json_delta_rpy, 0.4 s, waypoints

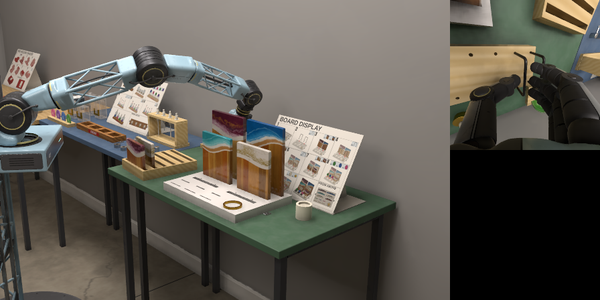R 860 334 107, -26 39 -88, -50 73 47, 16, tips 0 -21 176, 30 19 178, 0 19 178, -30 18 178. Base. Camera 595 -2060 812, 10 95 -29, 99 -10 0

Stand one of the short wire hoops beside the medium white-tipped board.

{"arm": {"position": {"x": 1.2, "y": 1.0, "z": 0.8}, "rotation": {"roll": 0.0, "pitch": -0.1, "yaw": -0.1}, "grip": 0.02, "thumb": {"thumb_x": 0.0, "thumb_y": 6.6, "thumb_z": 0.0}, "index": {"index_x": 0.0, "index_y": -5.3, "index_z": 0.0}, "middle": {"middle_x": 0.0, "middle_y": -8.0, "middle_z": 0.1}, "ring": {"ring_x": 0.0, "ring_y": -6.7, "ring_z": 0.1}}}
